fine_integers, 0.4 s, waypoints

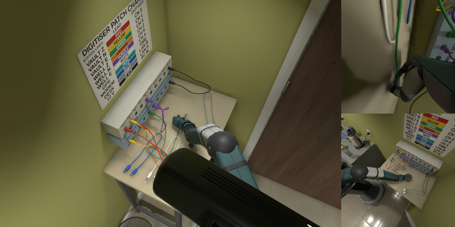R 581 520 853, 78 4 -62, -5 100 1, 2, tips 18 34 106, 18 58 108, 7 44 65. Base. Camera -107 192 2004, 49 29 -82, 46 -89 -4
58062,52005,85337,-508,22397,341,230,1779,3373,10591,1841,5826,10838,679,4379,6467,0,0,0

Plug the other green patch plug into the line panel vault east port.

58202,49142,87881,-759,22398,-334,0,1793,4074,10275,2022,4950,10409,678,4428,6316,0,0,0
